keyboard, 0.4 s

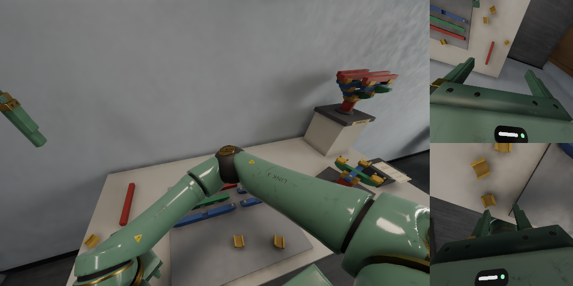R -174 512 64, 2 100 1, 60 -2 80, 48. L -389 160 193, 0 100 0, -92 0 -39, 110. Base. Head -23 38. Camera 600, 0 62 79, 100 0 0

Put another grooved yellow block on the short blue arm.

R> a26 f16 s20 q1
